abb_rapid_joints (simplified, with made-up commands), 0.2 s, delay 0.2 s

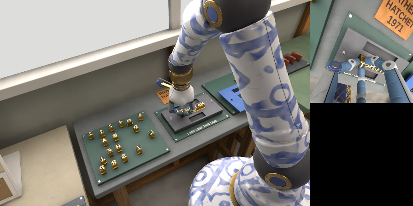R joints -8 23 -31 127 11 28 85, 411 -154 44, 5 -14 -99, -43 -90 10, 15, tips 0 -13 146, 15 8 146, -14 7 146. Torso joints 528. Base. Camera 89 346 665, 49 -53 -69, -78 -63 -6
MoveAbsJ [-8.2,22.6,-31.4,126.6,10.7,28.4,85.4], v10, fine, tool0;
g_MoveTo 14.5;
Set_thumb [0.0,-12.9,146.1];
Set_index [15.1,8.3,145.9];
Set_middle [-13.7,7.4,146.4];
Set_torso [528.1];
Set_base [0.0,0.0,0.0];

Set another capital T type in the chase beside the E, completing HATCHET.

MoveAbsJ [-6.7,25.1,-30.4,123.3,11.4,33.2,84.5], v80, fine, tool0;
g_MoveTo 0.2;
Set_thumb [0.0,-9.9,144.2];
Set_index [2.0,5.2,139.9];
Set_middle [0.3,5.4,140.4];
Set_base [-0.1,0.2,0.0];
